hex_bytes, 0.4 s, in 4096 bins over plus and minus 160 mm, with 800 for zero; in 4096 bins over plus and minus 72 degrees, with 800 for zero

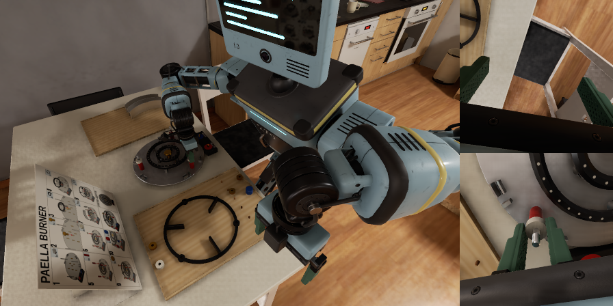R -181 743 743, 1 100 0, -46 1 89, 24. L 93 461 206, 0 100 0, 62 0 -79, 110. Base. Camera 815, -1 70 72, 100 1 0

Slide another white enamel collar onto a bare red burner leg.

800800800800800800AC4800800800800800800000800800800
